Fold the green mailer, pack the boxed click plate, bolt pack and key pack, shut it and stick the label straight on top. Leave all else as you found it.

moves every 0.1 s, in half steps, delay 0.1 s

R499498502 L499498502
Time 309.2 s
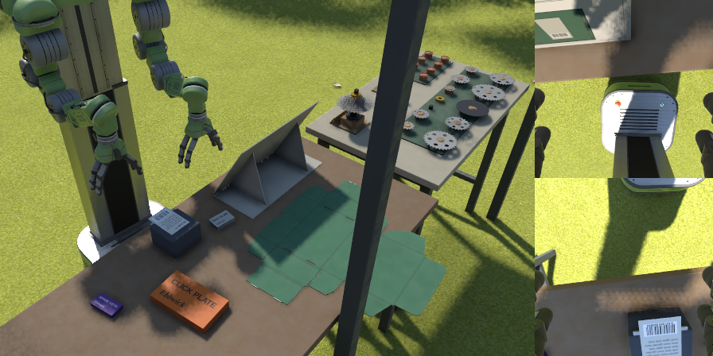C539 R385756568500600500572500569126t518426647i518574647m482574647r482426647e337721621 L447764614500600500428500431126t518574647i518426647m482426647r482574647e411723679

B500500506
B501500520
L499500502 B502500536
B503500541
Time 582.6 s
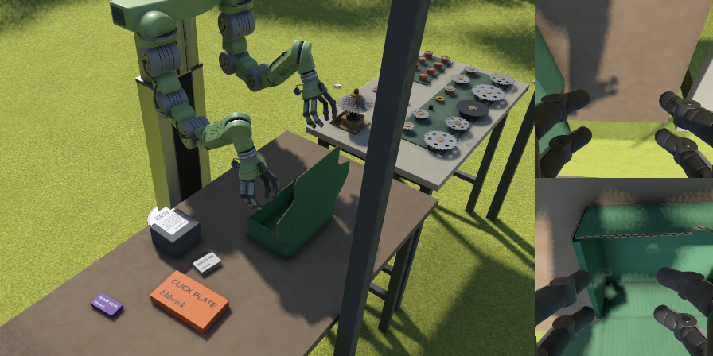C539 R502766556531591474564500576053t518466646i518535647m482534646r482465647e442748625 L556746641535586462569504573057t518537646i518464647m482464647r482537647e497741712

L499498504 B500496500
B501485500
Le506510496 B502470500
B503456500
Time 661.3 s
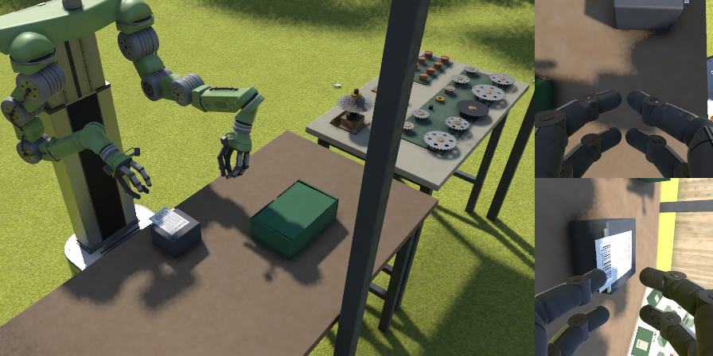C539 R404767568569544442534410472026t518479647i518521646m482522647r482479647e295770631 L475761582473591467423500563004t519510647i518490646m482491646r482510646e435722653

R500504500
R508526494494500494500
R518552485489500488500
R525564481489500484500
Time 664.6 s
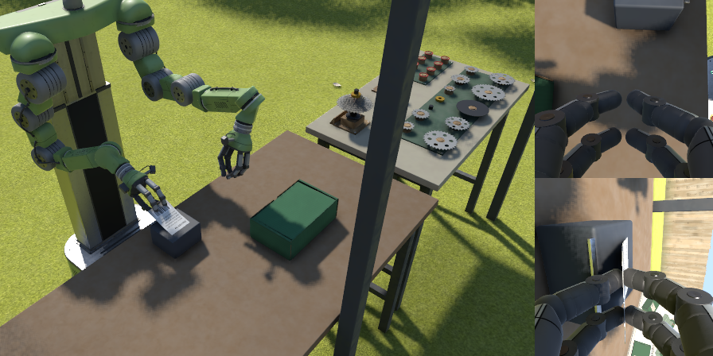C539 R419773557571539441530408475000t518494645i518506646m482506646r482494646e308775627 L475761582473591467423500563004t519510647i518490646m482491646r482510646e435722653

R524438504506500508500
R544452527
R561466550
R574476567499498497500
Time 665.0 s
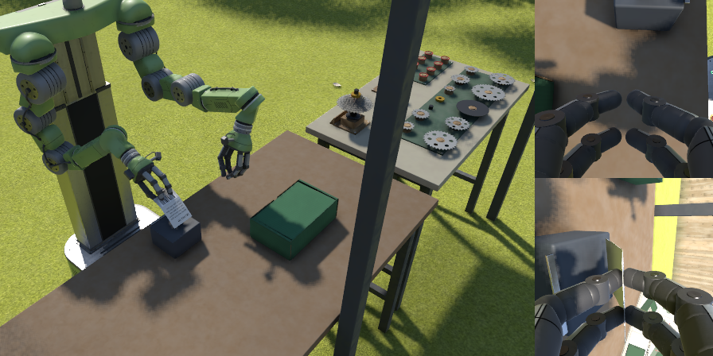C539 R425763559568545443534411471000t518494645i518506646m482506646r482494646e320775621 L475761582473591467423500563004t519510647i518490646m482491646r482510646e435722653

R582484576
R583486579497498497500
R566488562
R531494532499498497500
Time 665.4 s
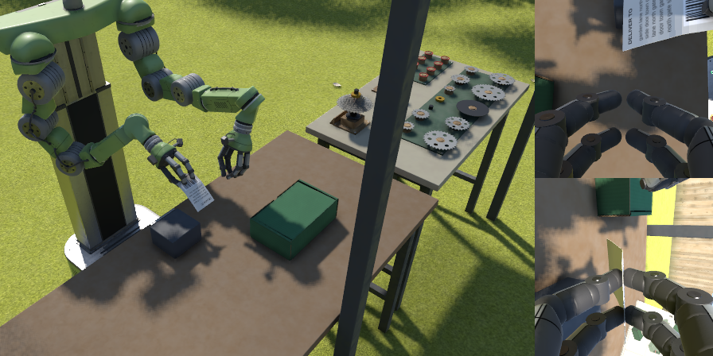C539 R444759576570543442533410473000t518494645i518506646m482506646r482494646e335773618 L475761582473591467423500563004t519510647i518490646m482491646r482510646e435722653

R506496508
hold
hold
hold
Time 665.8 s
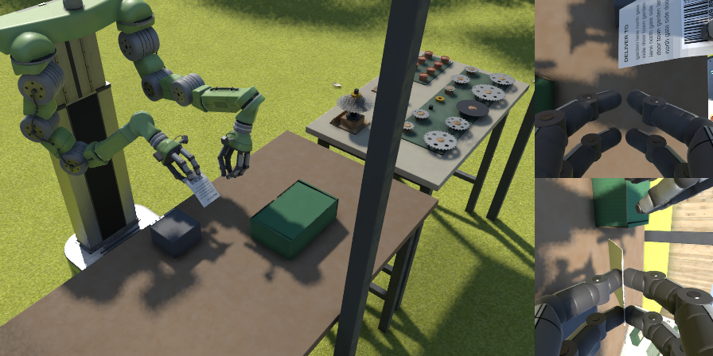C539 R444759577570542443533409473000t518494645i518506646m482506646r482494646e335773618 L475761582473591467423500563004t519510647i518490646m482491646r482510646e435722653

hold
B505504500
B513510500
B524517499
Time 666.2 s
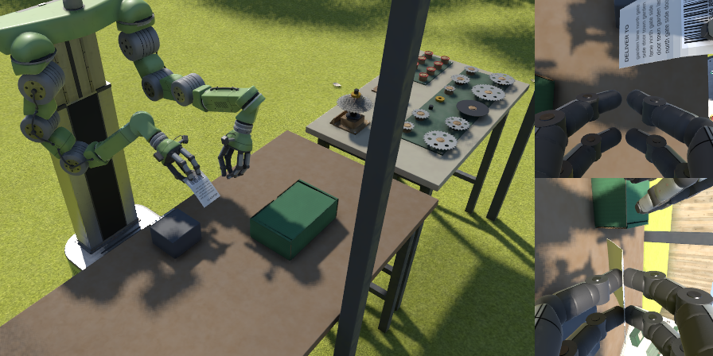C539 R446758576571542443532409473000t518494645i518506646m482506646r482494646e338773618 L476760582474591467423501563004t519510647i518490646m482491646r482510646e438722653

B533524499
B541531499
B547536499
B552538499
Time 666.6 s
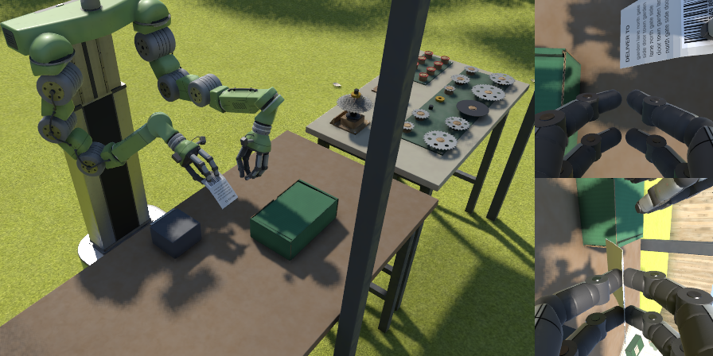C539 R463759575570542443533409473000t518494645i518506646m482506646r482494646e351773618 L493761581473591468423500564004t519510647i518490646m482491646r482510646e451722652

B555540499
B555541499
B554540499
B551538499
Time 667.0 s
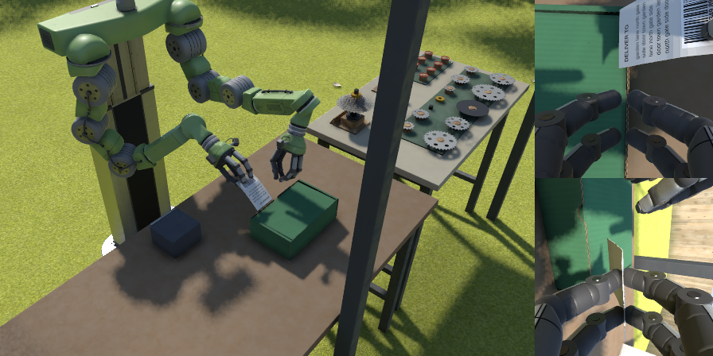C539 R491759573570542442533409473000t518494645i518506646m482506646r482494646e378773616 L521761579473591468423500564004t519510647i518490646m482491646r482510646e478722650

B547535499
B540530499
B533524500
B524517500
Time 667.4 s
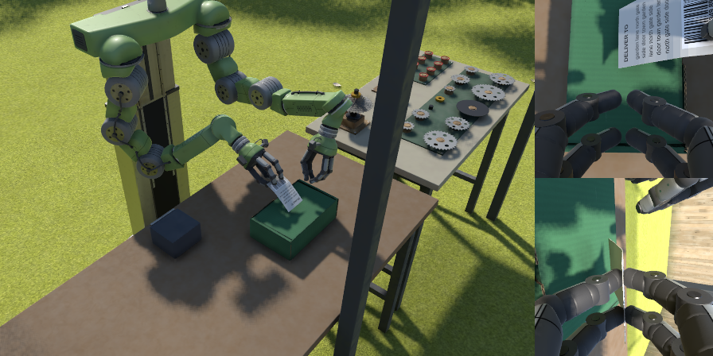C539 R514759572570542442533409473000t518494645i518506646m482506646r482494646e403773615 L545761578473591467423500564004t519510647i518490646m482491646r482510646e503722648

B514511500
hold
hold
hold
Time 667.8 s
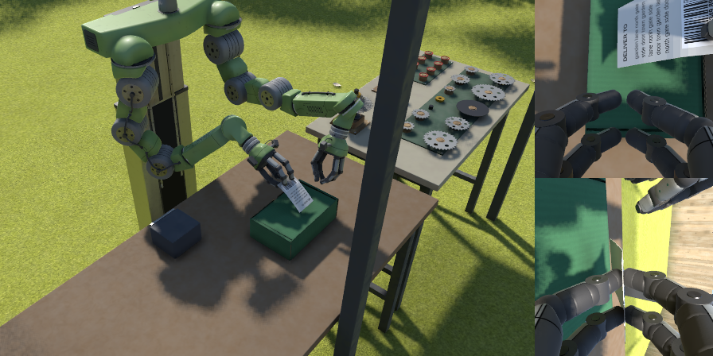C539 R520759572570542442533409473000t518494645i518506646m482506646r482494646e411773614 L551761577473591468423500564004t519510647i518490646m482491646r482510646e511722648

hold
hold
hold
hold
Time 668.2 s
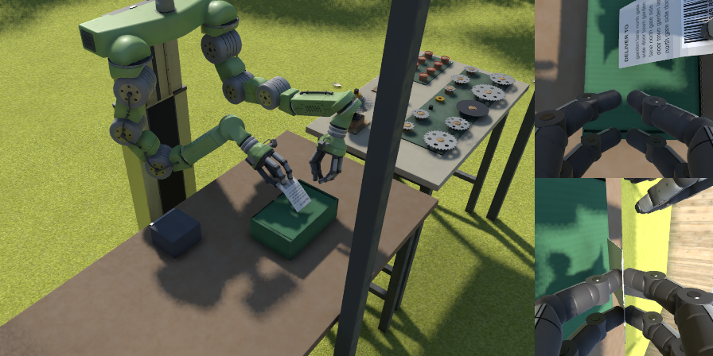C539 R520759571570542442533409473000t518494645i518506646m482506646r482494646e411773614 L550761577473591468423500564004t519510647i518490646m482491646r482510646e511722648

hold
hold
hold
R504512489 L484506484t500501500m500499500
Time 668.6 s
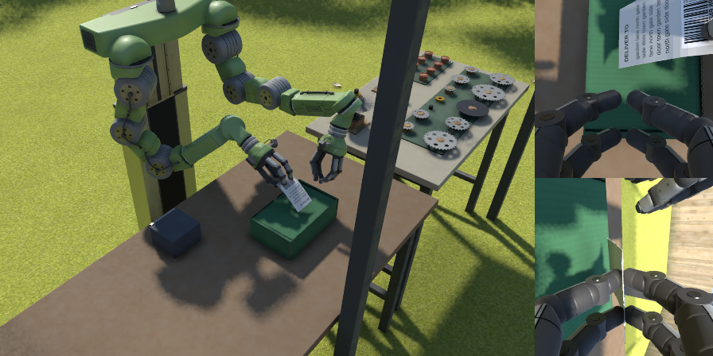C539 R520759572570542442533409473000t518494645i518506646m482506646r482494646e411773614 L550761577473591467423500564004t519510647i518490646m482491646r482510646e511722648

R510524478 L472514465
R509530480 L463518454
R501528490 L462516456i500499500m500499500r500501500
R498530499503500503500 L462516457
